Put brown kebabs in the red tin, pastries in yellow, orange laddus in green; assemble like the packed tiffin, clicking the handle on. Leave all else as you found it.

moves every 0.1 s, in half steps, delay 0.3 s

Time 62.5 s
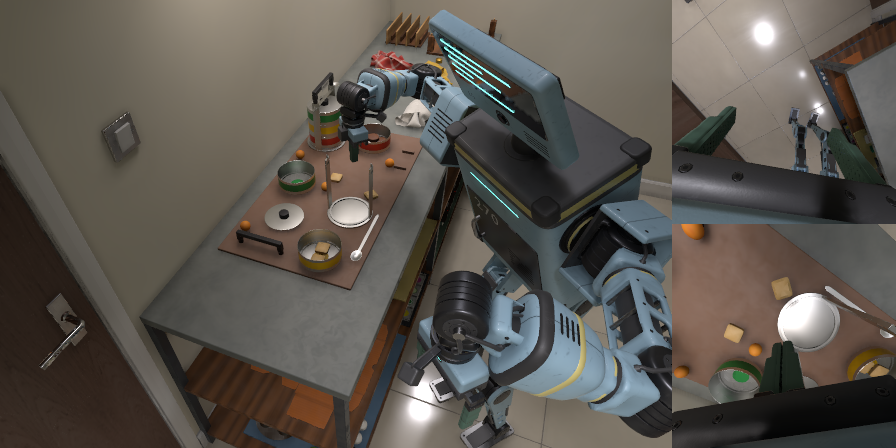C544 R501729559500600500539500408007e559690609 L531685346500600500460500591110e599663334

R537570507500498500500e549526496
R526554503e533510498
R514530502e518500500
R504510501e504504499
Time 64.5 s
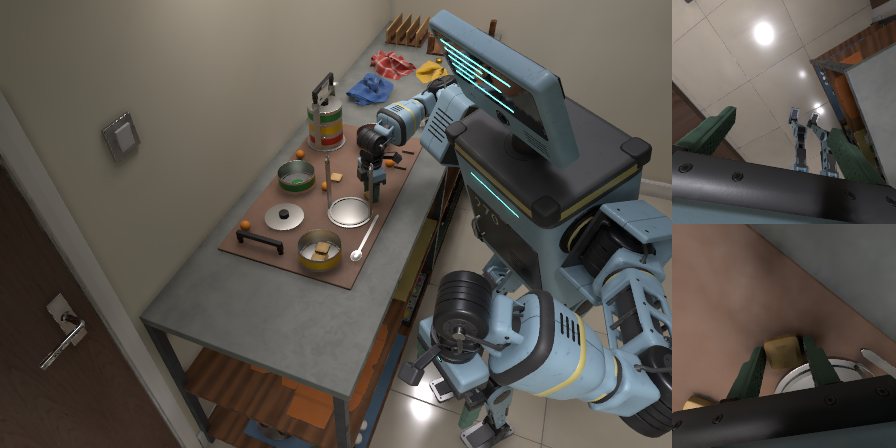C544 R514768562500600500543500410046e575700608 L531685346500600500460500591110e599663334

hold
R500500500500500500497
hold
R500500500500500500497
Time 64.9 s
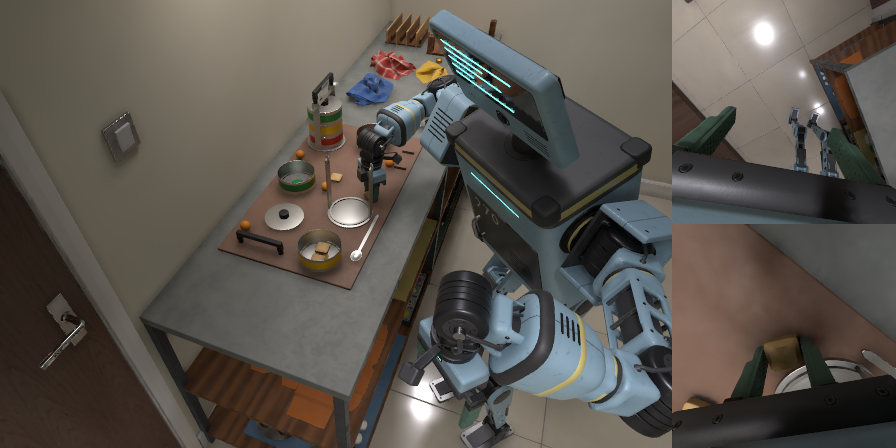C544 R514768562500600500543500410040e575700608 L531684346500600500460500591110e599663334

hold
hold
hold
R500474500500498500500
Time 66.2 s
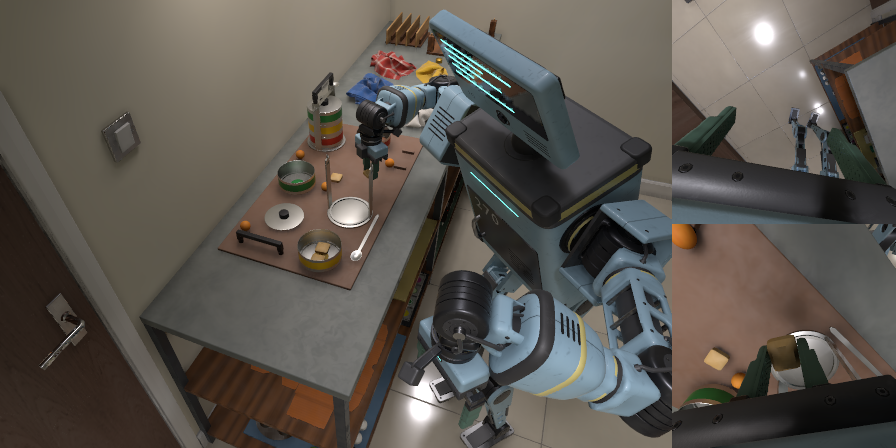C544 R513741560499600500556500417031e573699608 L531684346500600500460500591110e599663334

R468438453500486500500
R465448447500486500500
R462460438498484500500
R456470434498484500500
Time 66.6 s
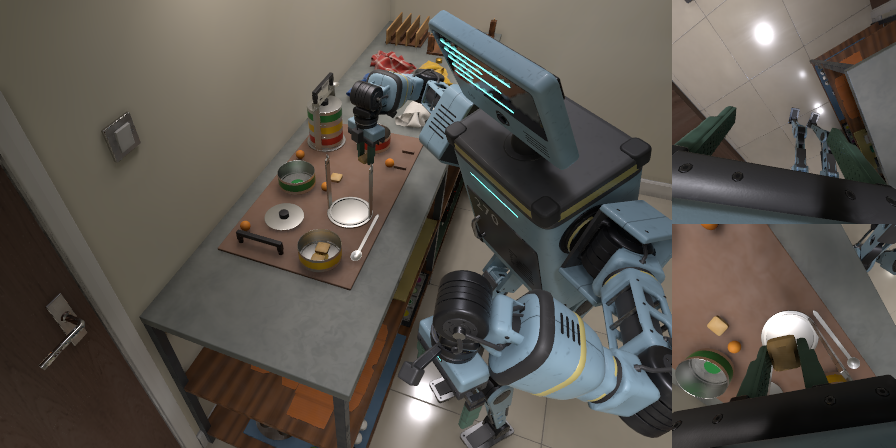C544 R509723553500600500566500425031e558693608 L531684346500600500460500591110e599664334

R453482429500484500500
R449492425500484500500
R448502420500482500500
R448512420500482500500
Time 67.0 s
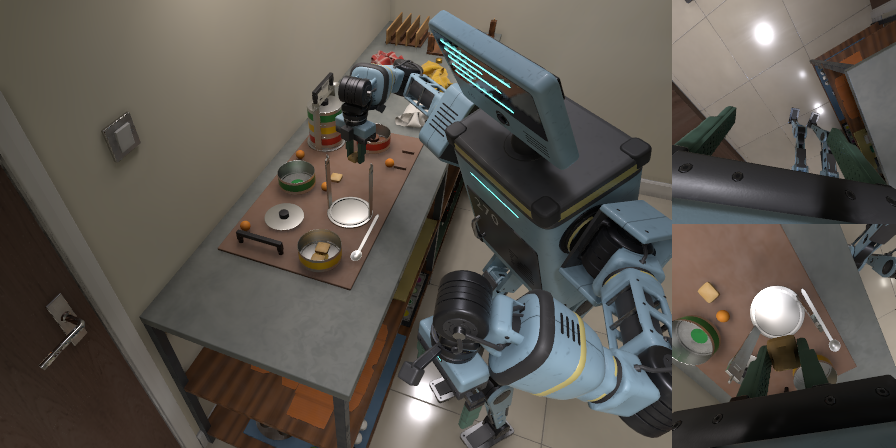C544 R500713540500600500575500434031e539682603 L531684346500600500460500591110e599664334

R450524423500482502500e433472445
R453534427498482502500
R458548438498484500500
R464558449500484502500
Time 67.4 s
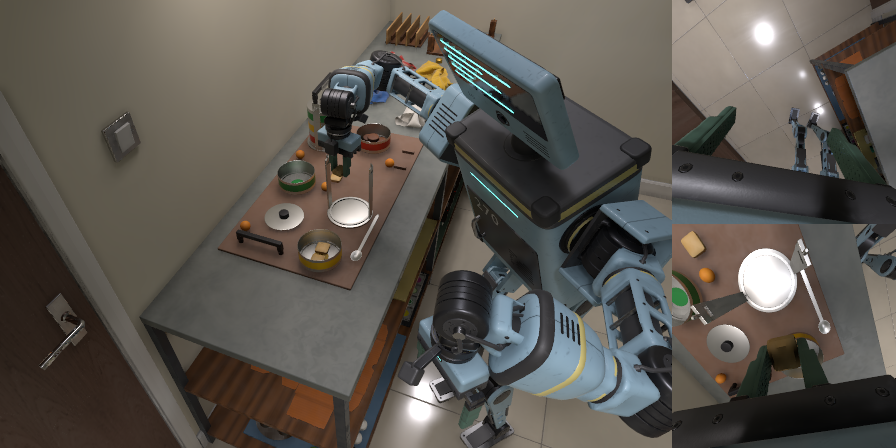C544 R489714523501600501583500444031e522670592 L531684346500600500460500591110e599664334

R471572458500484502500
R477582463500482502500e471502464
R481592473500482500500e474496464
R486594482498482500500e478496467
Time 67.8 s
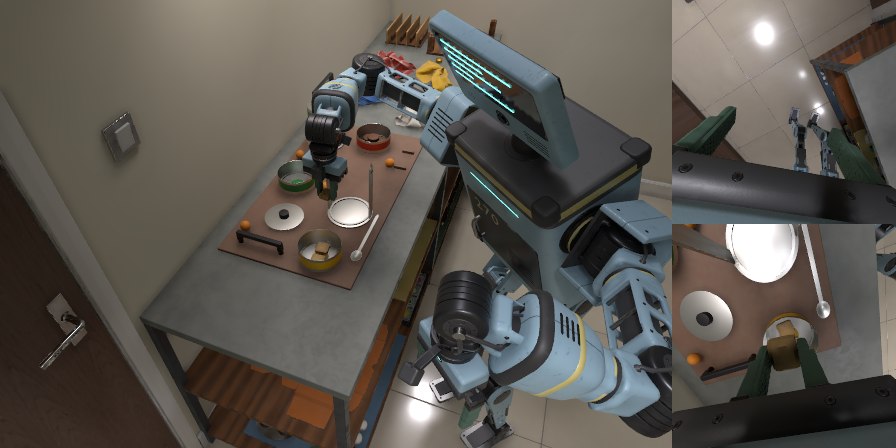C544 R480723508500600500589500455031e510668580 L531685346500600500460500591110e599664334

R493584493498484502500e483504474
R498564500500488502500
R500534500
hold
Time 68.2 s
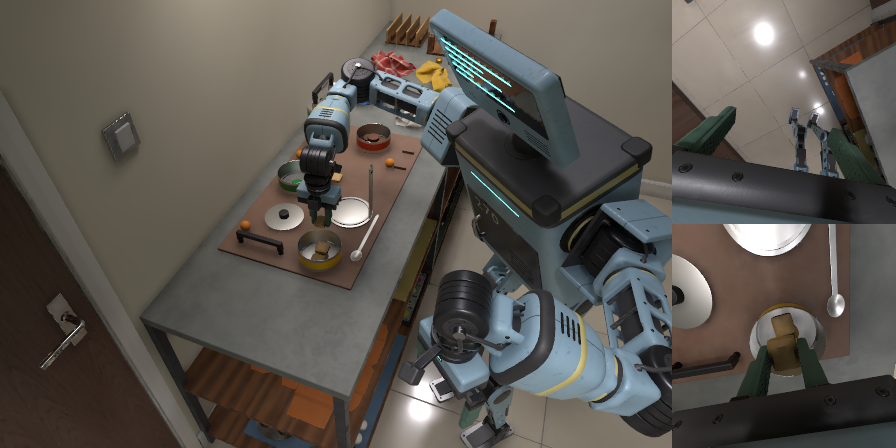C544 R476743502501600500595499468031e504668571 L531684346500600500460500591110e599663334

hold
hold
R500516500e498498498
R500532502e494496487
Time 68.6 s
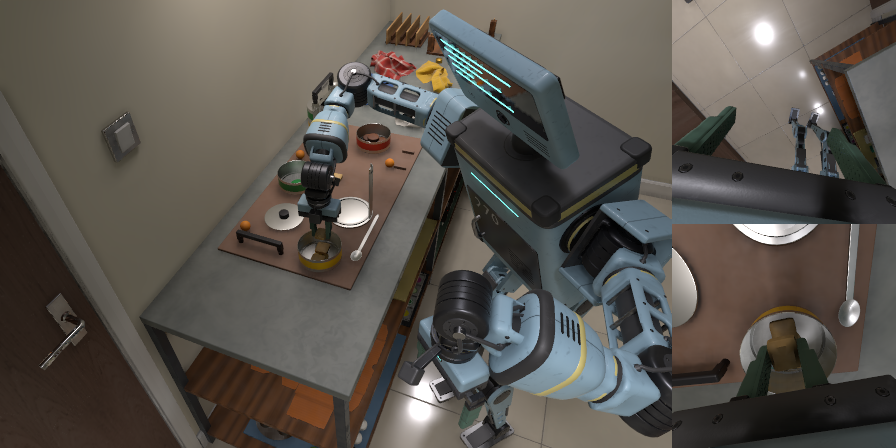C544 R476752501500600500596500473031e502669569 L531684346500600500460500591110e599663334

R500536502e493500489
R498534500
R500530500
R500518500e497498494
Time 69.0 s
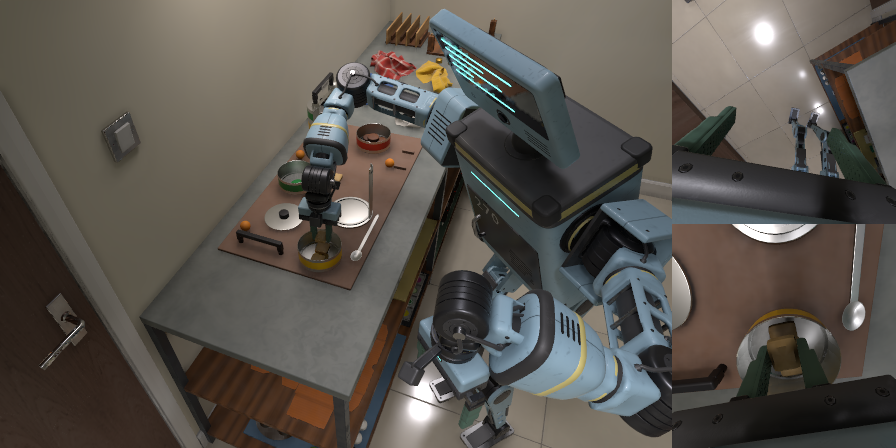C544 R475756502500600500596500472031e502669568 L531684346500600500460500591110e599663334

R502514500e495494489
R500508498500498500515e497488492
hold
R498500500
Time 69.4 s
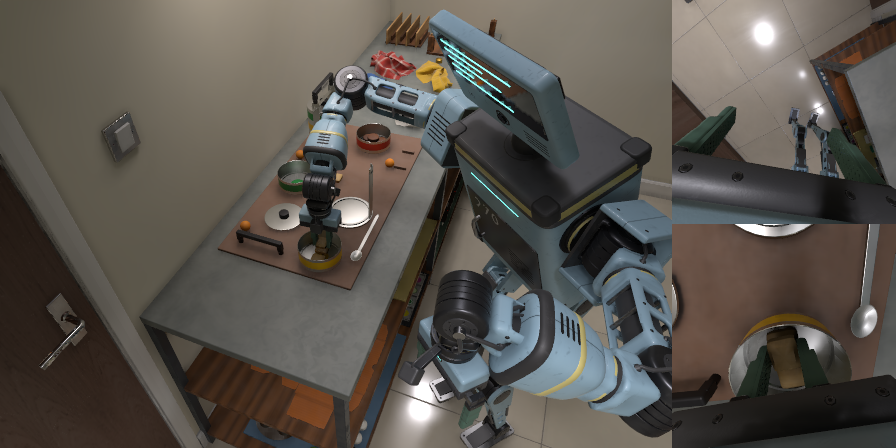C544 R475762502500600500596500472031e500670566 L531684346500600500460500591110e599663334

hold
hold
hold
R500474500
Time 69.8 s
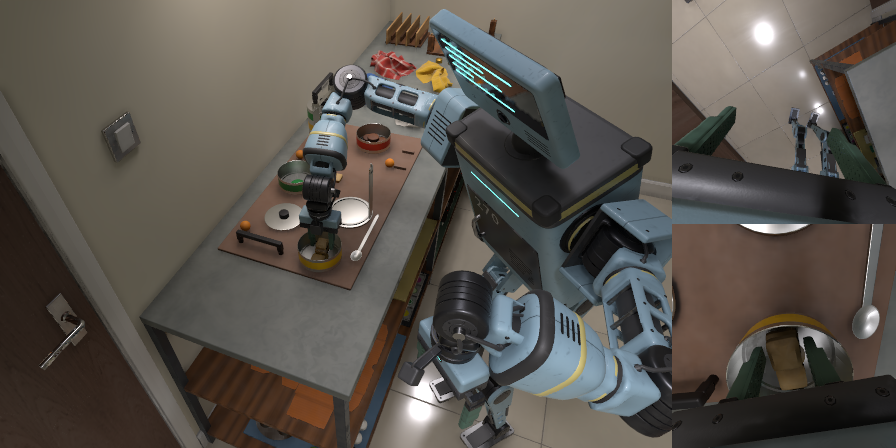C544 R475763502500600500596500473046e500669564 L531685346500600500460500591110e599663334

R498450502
R490450511
R480466528500502500507
R461480551
R444488571500502500500
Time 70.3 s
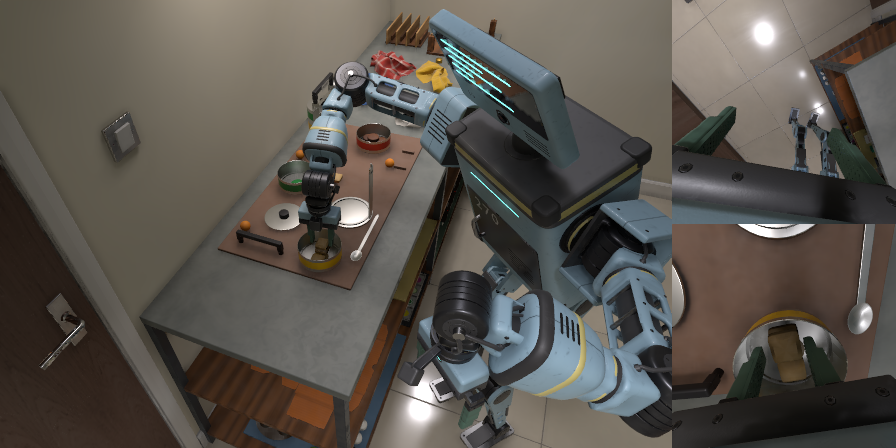C544 R475757502500600500596500473046e501666566 L531684346500600500460500591110e599663334

R439494581e521516537
R437496582500502500500
R439500583
R441498583500502500500
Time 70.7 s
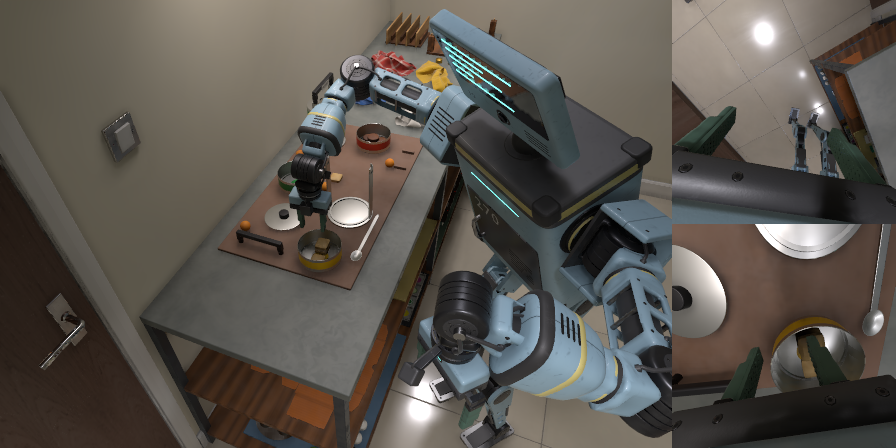C544 R467752512500600500596500472053e505665572 L531685346500600500460500591110e599663334

R454502585
R467502584502502500500
R484500587
R501498585
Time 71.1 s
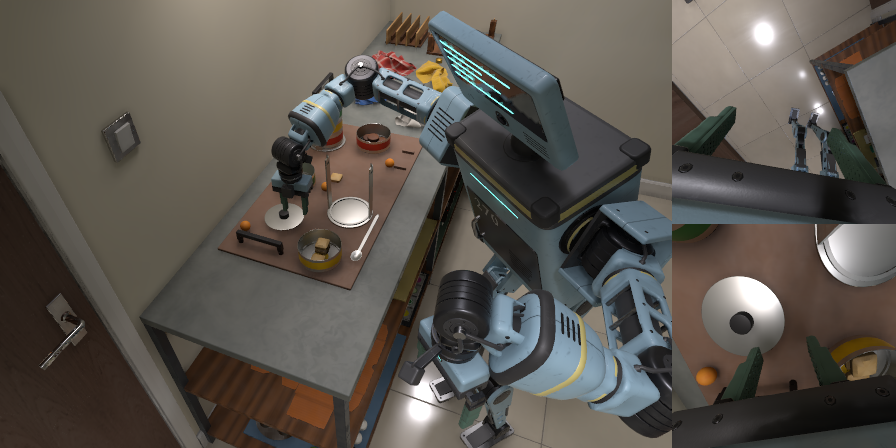C544 R453751530500600499596500471053e508668578 L531684346500600500460500591110e599664334

R519500583500502500500
R536500581500504500500
R554500578
R569502574
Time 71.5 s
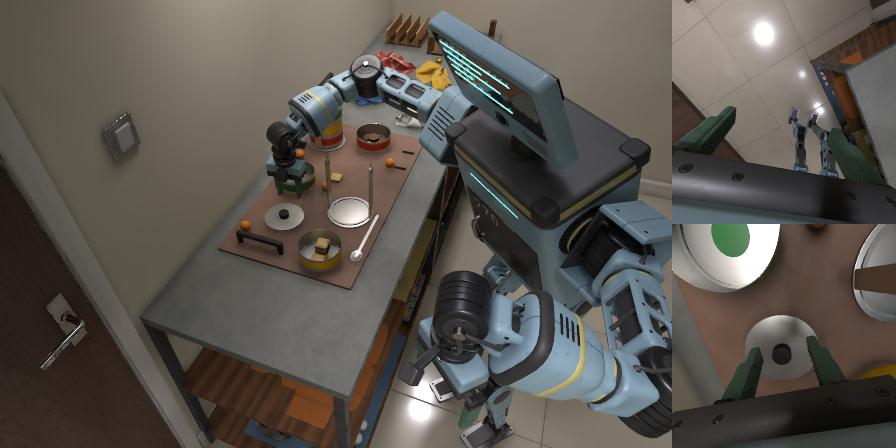C544 R449751549500600500595500470053e514671584 L531684346500600500460500591110e599664334

R576502569500502500500e595566561
R580502565e598566549
R582502565502502498500e596568535
R580506563502502498500e596564525
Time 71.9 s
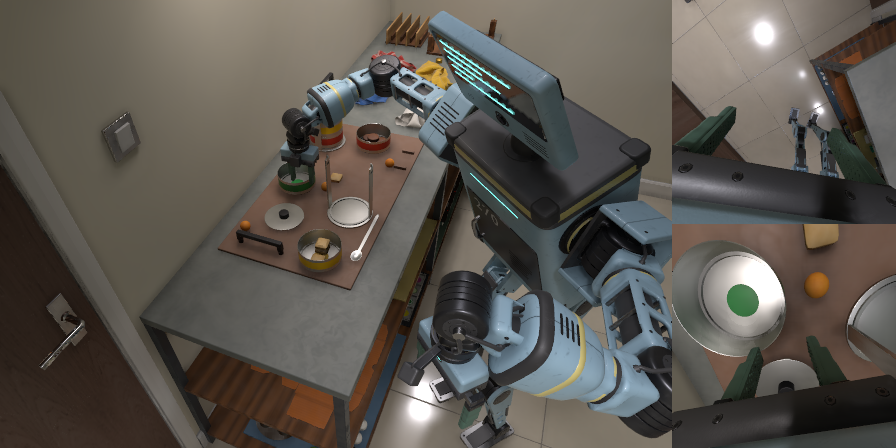C544 R460751567500600500595500468053e530679598 L531685346500600500460500591110e599664334

R566508551500502500500
R551510541
R527508522
R507502505
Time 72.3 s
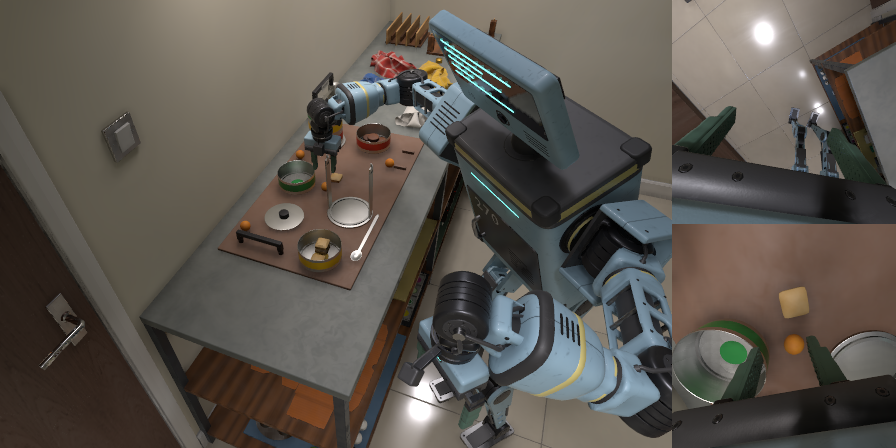C544 R478752581500600500594500467053e552694606 L531685346500600500460500591110e599664334

hold
hold
R500522500500502500500
R500544502
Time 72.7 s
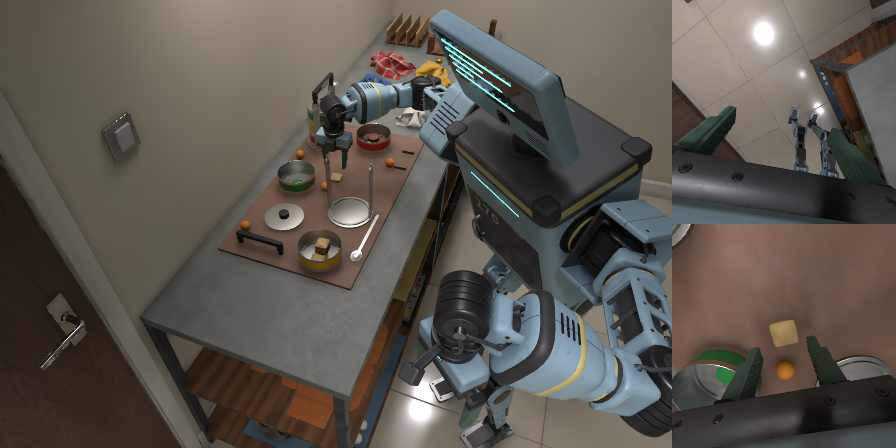C544 R485753587500600500594500466053e560699607 L531685346500600500460500591110e599663334

R500552502
R500550500500500500497
R500542500
R498530500
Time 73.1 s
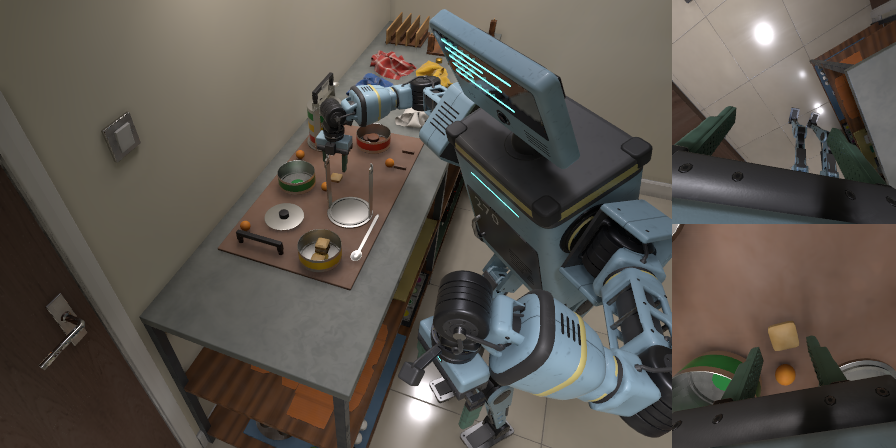C544 R485758587500600500594500465053e560699607 L531684346500600500460500591110e599663334

R498518498500500500497
R500508500
R500502500500500500497
hold
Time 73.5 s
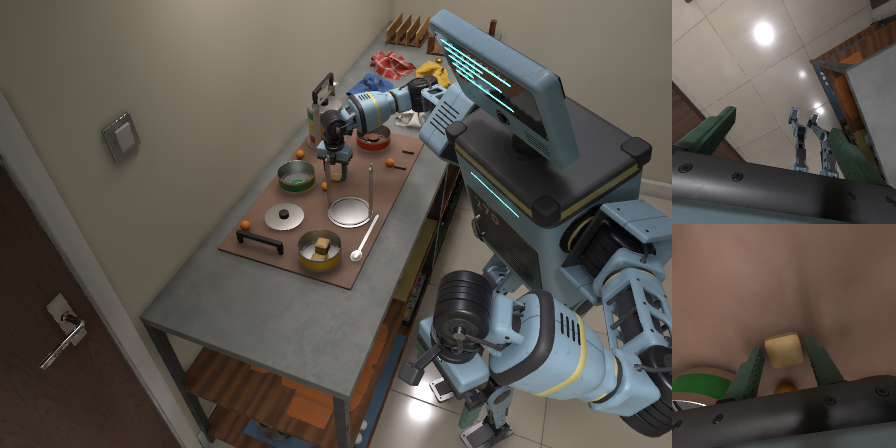C544 R485767587500600500594500465050e559699607 L531684346500600500460500591110e599663334

R500500500500500500497
hold
R500500500500500500497
hold
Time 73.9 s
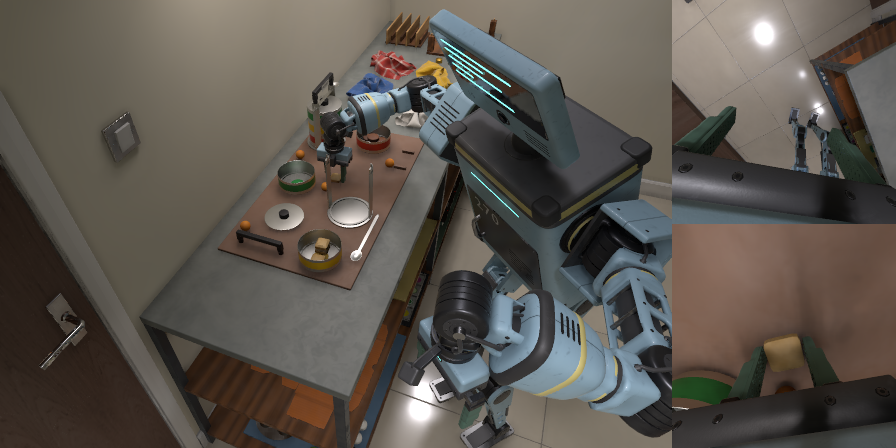C544 R484768587500600500594500465044e558699607 L531684346500600500460500591110e599663334

R500500500500500500497
hold
hold
hold
